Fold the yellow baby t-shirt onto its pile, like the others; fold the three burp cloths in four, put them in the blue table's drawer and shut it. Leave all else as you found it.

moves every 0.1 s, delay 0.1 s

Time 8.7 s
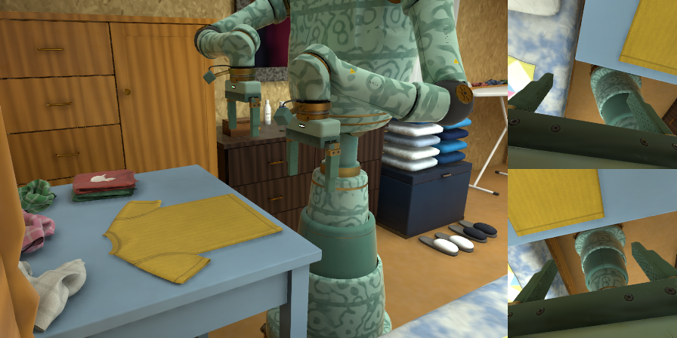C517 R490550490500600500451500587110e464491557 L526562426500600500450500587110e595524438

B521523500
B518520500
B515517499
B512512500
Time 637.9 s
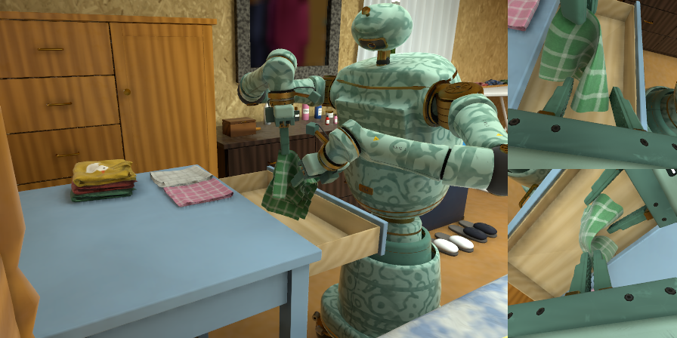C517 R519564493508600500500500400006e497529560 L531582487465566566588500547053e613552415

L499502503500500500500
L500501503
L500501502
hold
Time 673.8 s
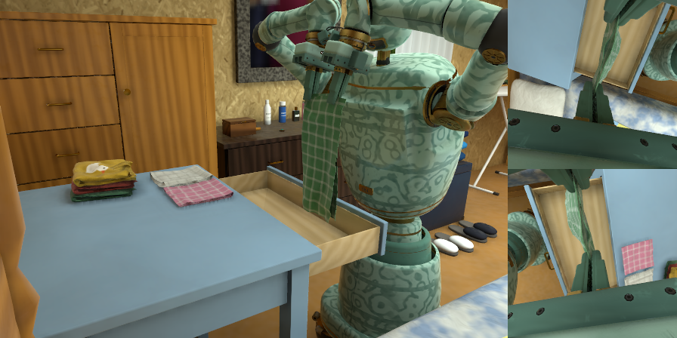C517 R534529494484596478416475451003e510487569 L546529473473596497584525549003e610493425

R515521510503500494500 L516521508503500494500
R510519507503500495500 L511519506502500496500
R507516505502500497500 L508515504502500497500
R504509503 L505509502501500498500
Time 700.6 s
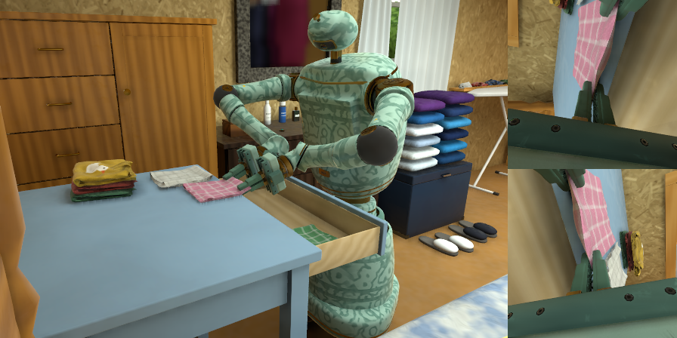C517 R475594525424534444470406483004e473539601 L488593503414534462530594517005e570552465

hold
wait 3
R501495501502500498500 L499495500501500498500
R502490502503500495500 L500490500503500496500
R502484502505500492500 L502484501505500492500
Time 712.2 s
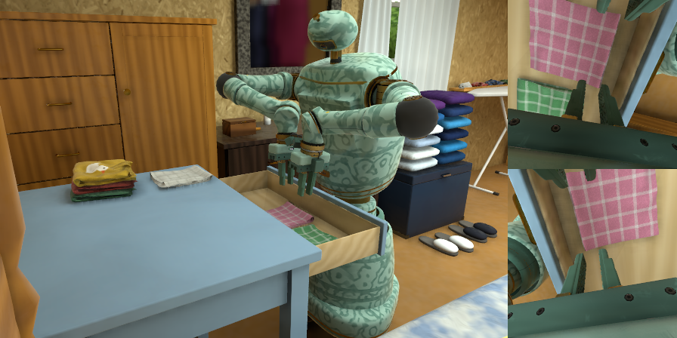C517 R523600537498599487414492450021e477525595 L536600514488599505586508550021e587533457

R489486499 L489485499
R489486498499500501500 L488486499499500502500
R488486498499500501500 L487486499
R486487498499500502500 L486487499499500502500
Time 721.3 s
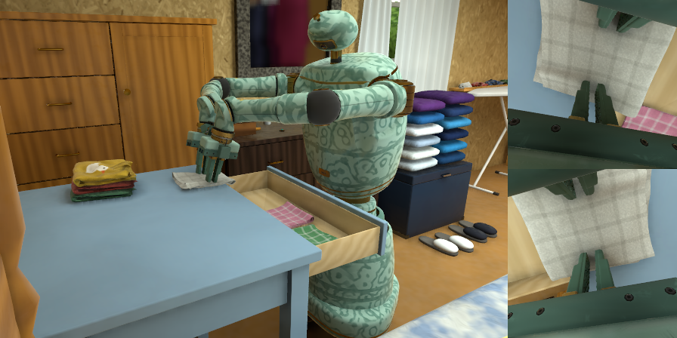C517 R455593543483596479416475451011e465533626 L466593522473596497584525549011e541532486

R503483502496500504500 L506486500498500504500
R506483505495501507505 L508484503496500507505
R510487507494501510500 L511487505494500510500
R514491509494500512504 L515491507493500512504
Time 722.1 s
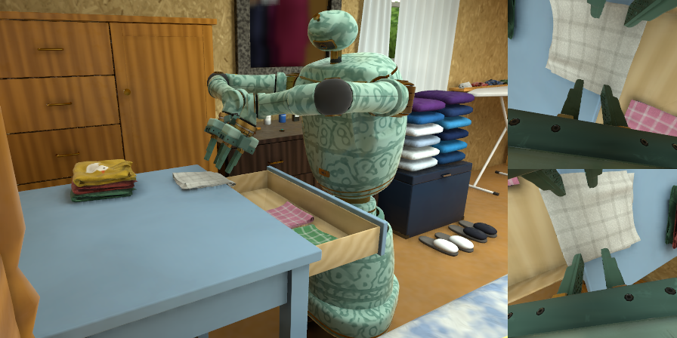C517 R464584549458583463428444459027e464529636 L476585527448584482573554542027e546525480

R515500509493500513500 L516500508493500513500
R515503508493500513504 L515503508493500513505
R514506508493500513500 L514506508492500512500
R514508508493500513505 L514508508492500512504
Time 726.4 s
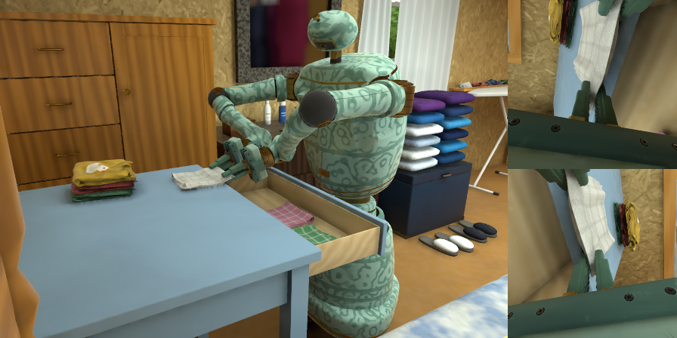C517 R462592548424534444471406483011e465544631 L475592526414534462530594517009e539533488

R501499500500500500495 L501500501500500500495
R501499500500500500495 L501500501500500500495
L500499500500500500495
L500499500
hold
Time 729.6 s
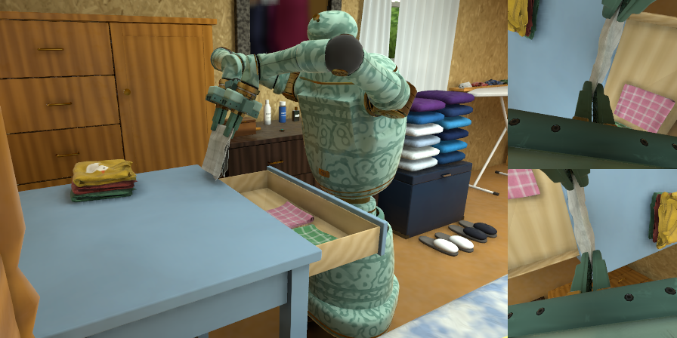C517 R468560550472592471420461454004e469506636 L481560528461592490580539546004e552502483

R505522503503501495500 L506521503503500495500
R503528502503501496500 L504528502502500496500
R503529502502500497500 L503530501501500497500
R502526501 L501527501501500498500
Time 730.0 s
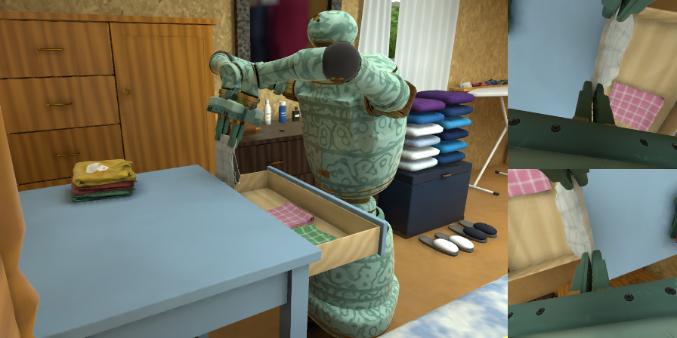C517 R469571551478594475418468453004e467511634 L482571529467594493582532547004e550507482

R501524501500500499500 L501523501501500499500
R501521500 L501520500
R501516500 L501516500
R501511500 L501511500e498503501
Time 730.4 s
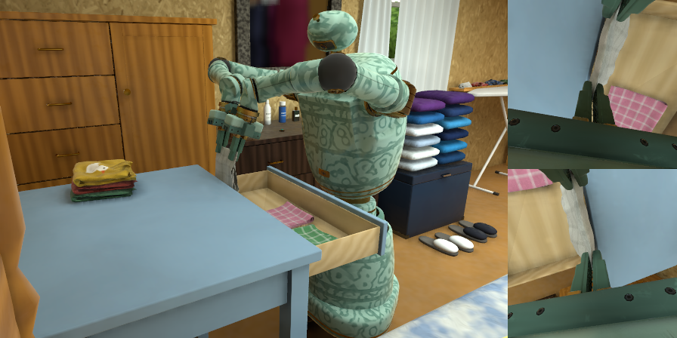C517 R470580551478595476418469453004e466516634 L482580529468595494582531548004e548512482

R501505501 L501506500
R501501501
hold
hold
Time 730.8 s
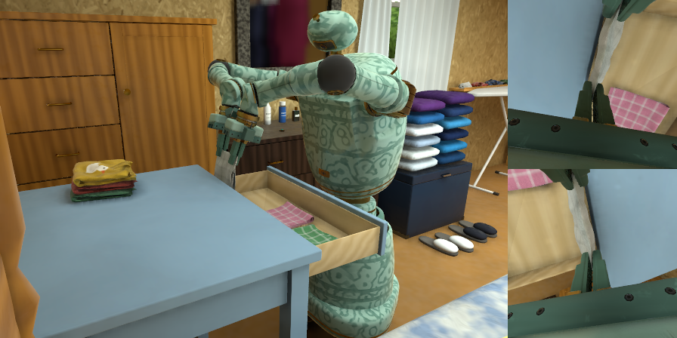C517 R470581551478594475418469453004e466517634 L482581529468594494582531548004e548512482

hold
hold
hold
hold
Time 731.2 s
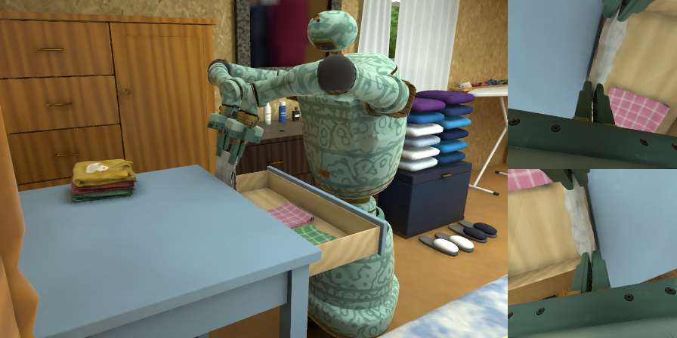C517 R470581551478594475418469453004e466517634 L482581529468594494582531548004e548512482

hold
hold
hold
hold
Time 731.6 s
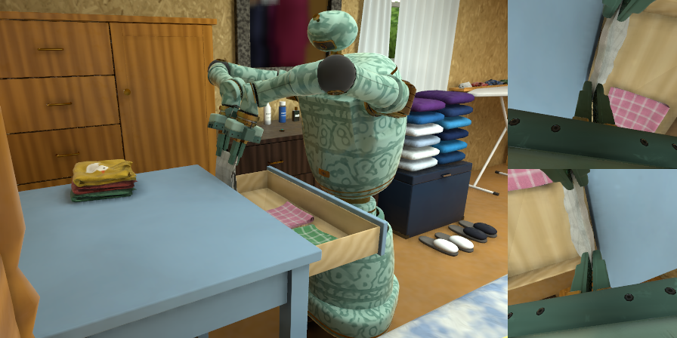C517 R470581551478594475418469453004e466517634 L482581529468594494582531548004e548512482

R502504502 L503503501
R504508503 L505508503
R508512505e500503499 L508512505
R511515506e499504501 L511515506
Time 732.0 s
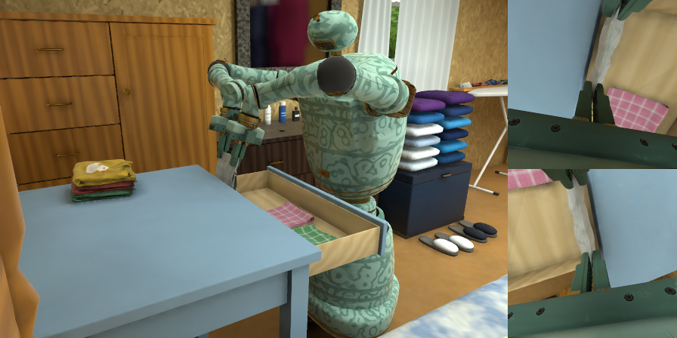C517 R471584552478595476418469453004e465518634 L484584530468595493582531548004e548514482

R513515508e499505502 L513515507
R514514509 L515515508
R515513509 L515513509
R516513509 L516513509500500499500
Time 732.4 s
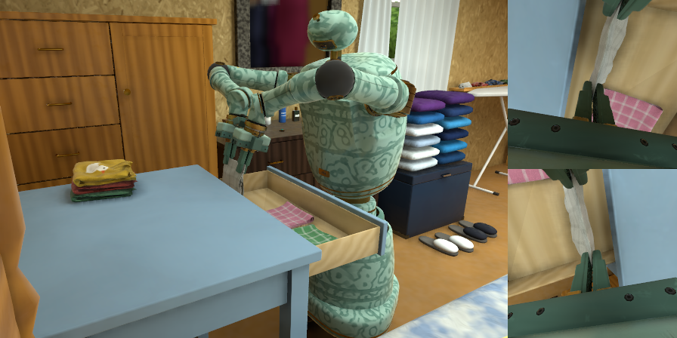C517 R477591555478594475418469453004e465520634 L489591534468594494582531548004e547516482

R516513509501499499500 L516513509
R515514509 L515514509501500498500
R515515508501500498500 L515515508
R514515508 L514515508501500498500
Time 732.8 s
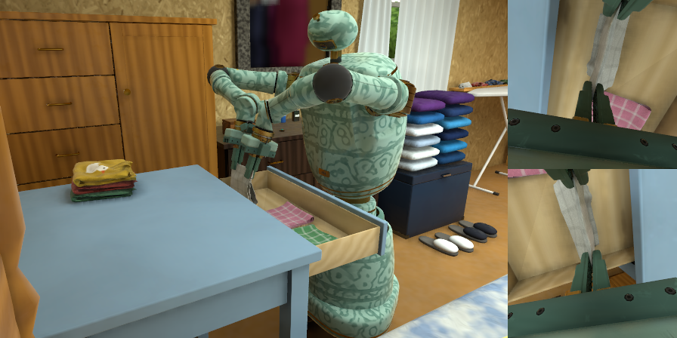C517 R483597559480595476418470452004e464523634 L495597537470595494583529548004e546518482

R514516508501500498500 L515515508
R514515508501500498500 L514516508501500498500
R514515508501500497500 L514516508502500498500
R514516508502500497500 L514516507502500497500
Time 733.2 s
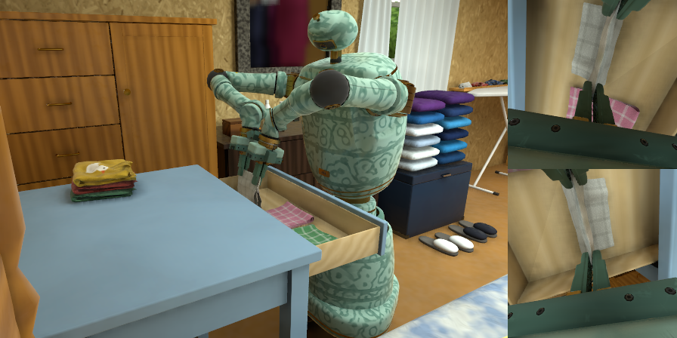C517 R489603562483596478417473452004e464527633 L501603540472596496583527548004e545522483

R514517508502500497500 L514517508502500496500
R514517508503500496500 L514517508502500496500
R513517508503500495500 L514517508503500496500
R513516508503500495500 L514516507503500495500
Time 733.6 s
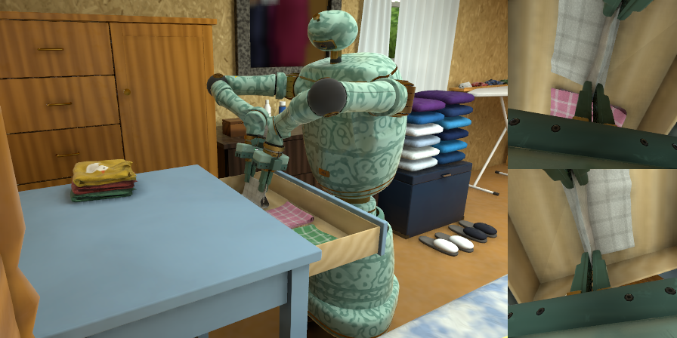C517 R494611565488597481415480451004e464532632 L507611544477597499585521549004e543527483

R512515507503500495500 L513515507503500494500
R512513507503500495500 L511514506503500494500
R509511506502500495500 L509511505503500496500
R507508504502500496500 L507507504502500497500
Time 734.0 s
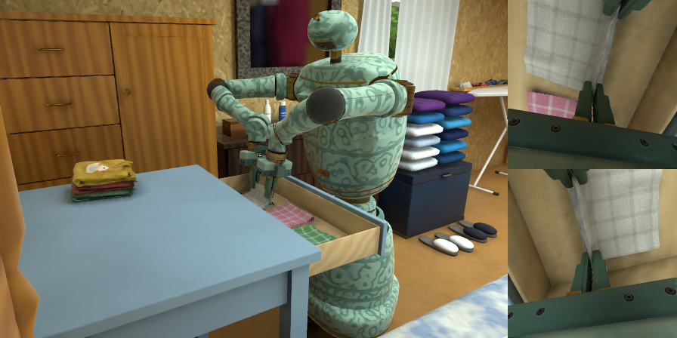C517 R498616568494599485414487450004e464535632 L511616546484599503586513550004e543531483

L504504502
R502501501
hold
hold
hold
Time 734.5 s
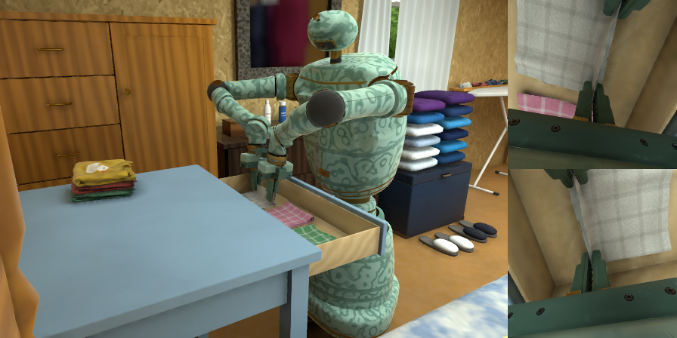C517 R499618569496599486414490450004e464537632 L512618547486599504586510550004e543533483

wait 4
R498495499 L498496498
R496490498 L496491497
R493485496500500501500 L493485496499500501500
R491481495499500502500 L491481495
R490479494 L490479494
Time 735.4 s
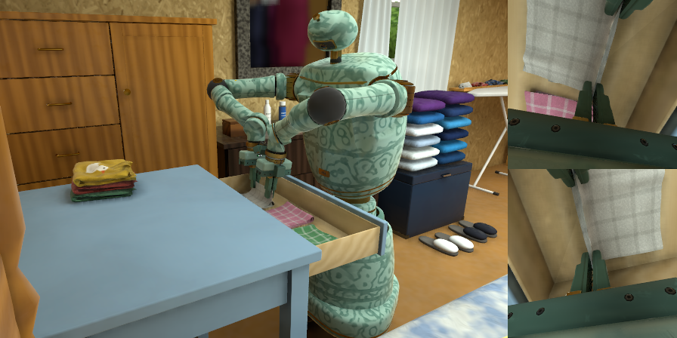C517 R497613567496599486414489450004e464533632 L510613545485599503586512550004e544529483

R489479494 L490479494500500501500
R489480494500500501500 L490479494499500501500
R489479494499500502500 L489479494499500501500
R490479494 L489479494499500501500
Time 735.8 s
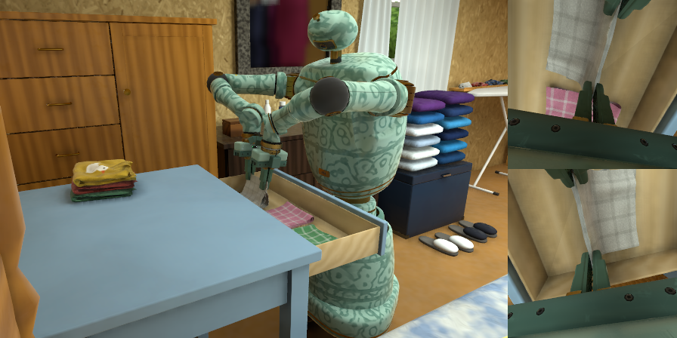C517 R493606565494599485414487450004e464528633 L506606543484599503586513550004e545524482

R490479494 L489478494
R490478494500500501500 L490478494499500501500
R489477494 L490477494
R490478494500500501500 L490477494
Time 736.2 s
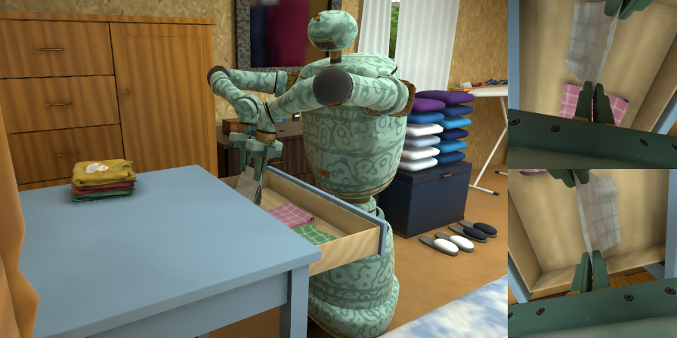C517 R489597562493598484414485450004e465522634 L501597540483598502586514549004e546519481

R490478494499500501500 L490478494500500501500
R489479494 L489479494
R489480493500500501500 L489480493499500501500
R488482492500500501500 L488482493499500501500
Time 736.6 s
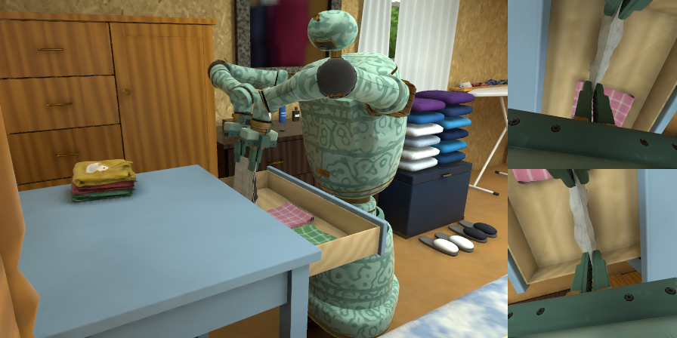C517 R484588560492598483415484450004e465517635 L497588538481598501586516549004e548514481

R487484492 L487484492
R485486491 L485486491
R483487489 L483487489
R482490488 L482489489
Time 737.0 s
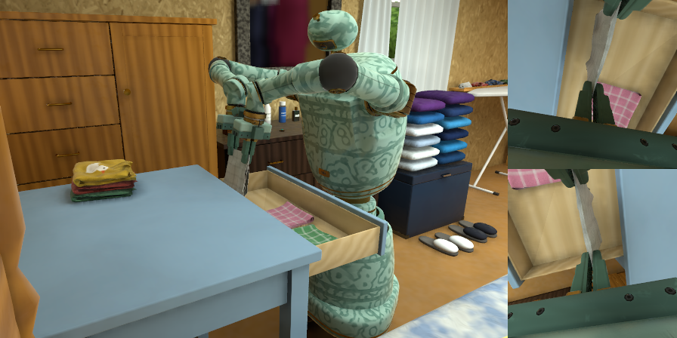C517 R478580556491598483415483450004e466514634 L490581534481598501586517549004e549511482

R482493489 L481492489
R483497490 L482497490
R485502491 L485502491
R489505493 L489505494
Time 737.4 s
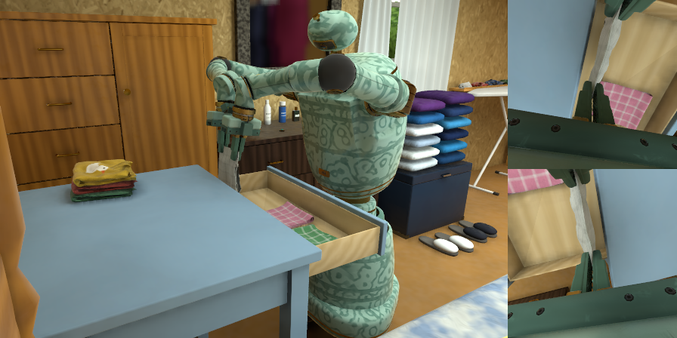C517 R470578551491598483415483450004e466515631 L483578529481598501586516549004e547513483

R492505496 L492505496
R496503498 L496504498
hold
hold
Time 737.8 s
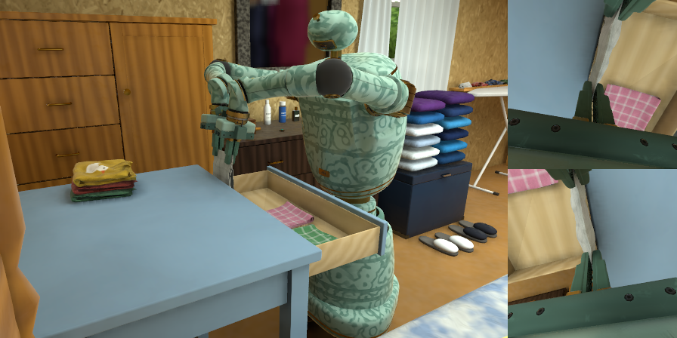C517 R467580549491598483415483450004e466517630 L480581527481598501586517549004e546515483

hold
hold
hold
hold
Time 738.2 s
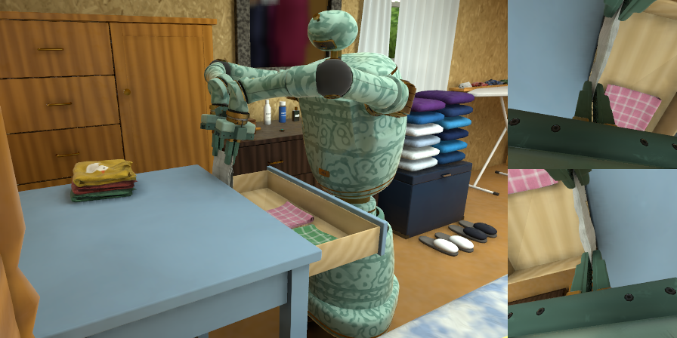C517 R467580549491598483415483450004e466517630 L480580527480598501585517549004e546515483

hold
hold
hold
R501503500 L501502500500500501500
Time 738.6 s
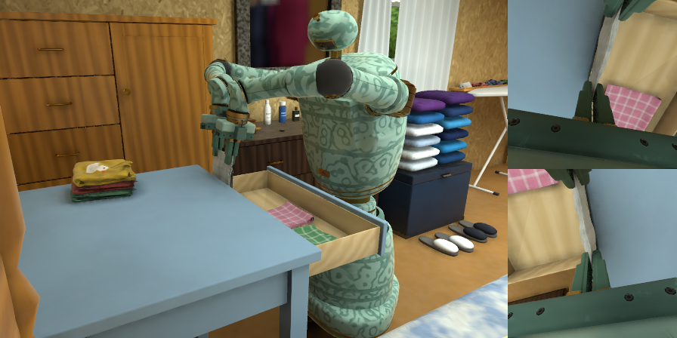C517 R467580549491598483415483450004e466517630 L480580527480598501585517549004e546515483

R501506500 L501505501
R501510500 L501510501
R501512501499500500500 L502512502
R504514503 L504513503
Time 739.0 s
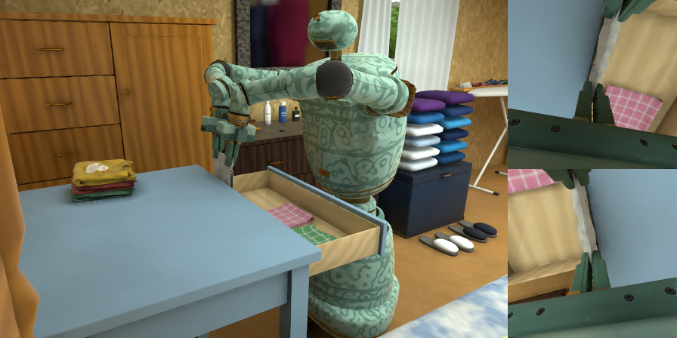C517 R467583549491598483415483450004e465519630 L480583527480598500585517549004e546517482

R506513504 L506513504500499501500
R508512505500501501500 L508512504
R508511505 L509512504499500501500
R509511505499500502500 L509511505
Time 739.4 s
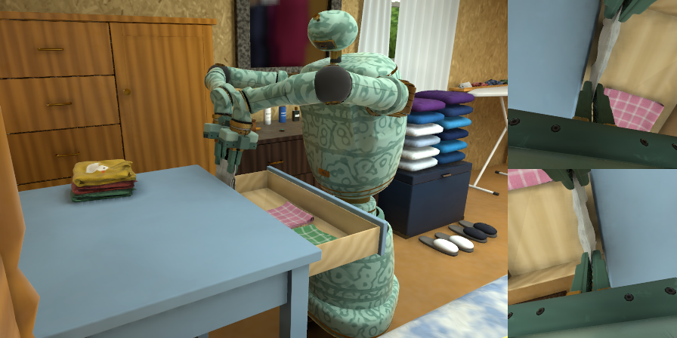C517 R470589551489598482415482451004e465522631 L482589529479598500585518550004e546519482

R509511505 L509511505499500501500
R510510505 L509510506
R510509506 L510509506500500501500
R510509506500500501500 L510509506
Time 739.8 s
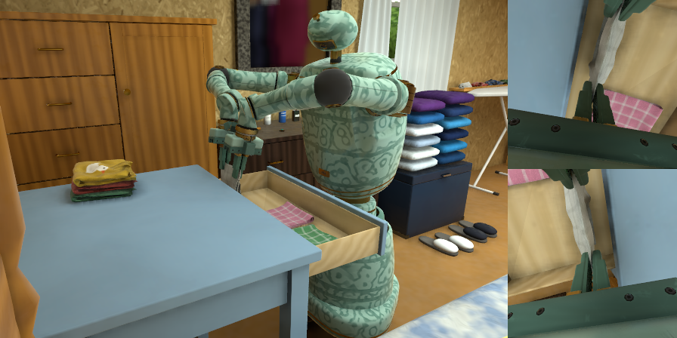C517 R473594553488597481415480451004e465524632 L486594531477597499584520550004e546521481

R510509506 L511509505
R511509506 L511509505
R511509506499500500500 L511509506499500501500
R511509506 L510509507
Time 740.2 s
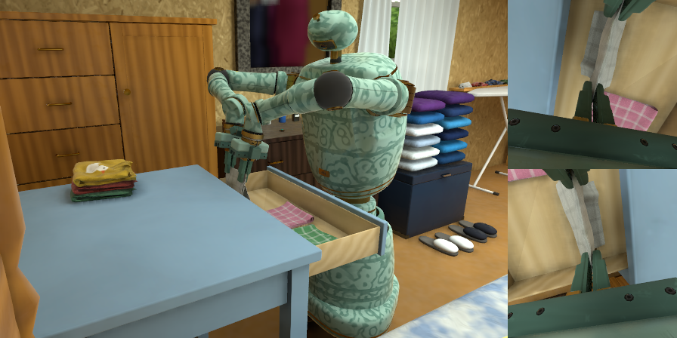C517 R477598555487597481415479451004e464526632 L490598533477597499584521550004e546522481

R511509507 L511509507
R511509507 L511509506
R510509507 L511508506
R511508507e500501499 L511508507
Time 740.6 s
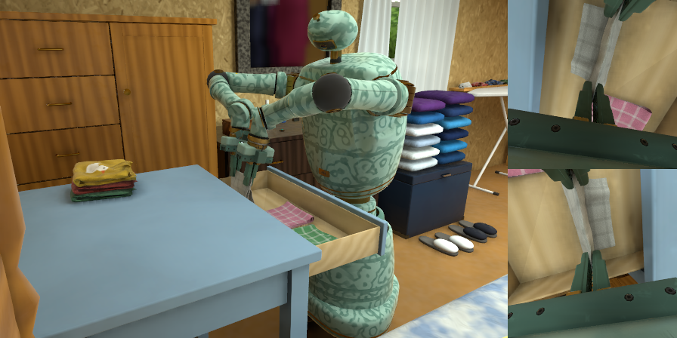C517 R482602558487597480415479451004e464528633 L494602536476597498584522549004e546524481

R511508506 L511509507
R512508506 L512509507
R511508506 L511508507
R511508507501500499500 L511508507501500499500
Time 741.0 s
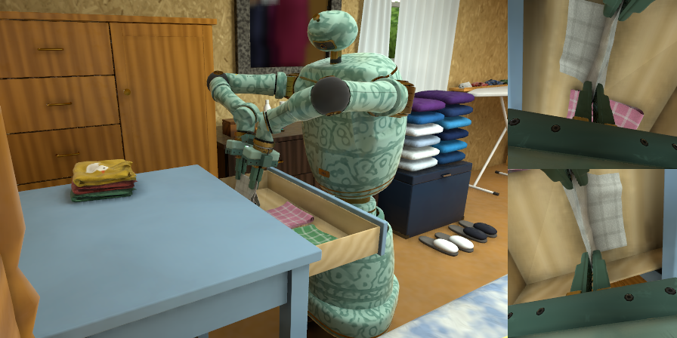C517 R486605560487597480415479451004e464528633 L498605538476597498584522549004e545525482

R511509507 L511509506501500498500
R512509507501500498500 L512509506501500498500
R512508507 L512508507501500498500
R512508507501500498500 L512508507
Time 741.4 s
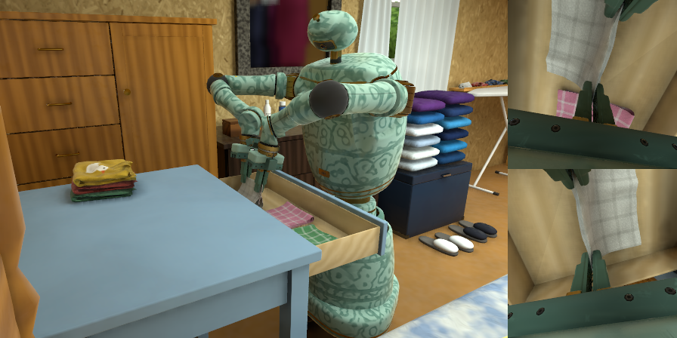C517 R491609563489598481415481451004e464531633 L503609541478598499585519550004e544528482

R512508506 L512508506501500499500
R512508506501500498500 L512508507501500498500
R512508507501500498500 L512508507502500497500
R512508508502500497500 L512509507502500497500
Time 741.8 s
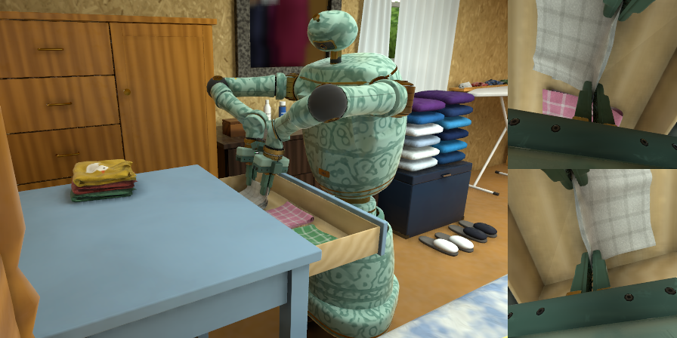C517 R496613566491598483414484451004e464534632 L508613544481598501585516550004e544530483

R512508507502500497500 L512508507502500497500
R512507506502500497500 L512507507502500497500
R511506506502500497500 L511506506501500497500
R508505505 L508505504501500498500
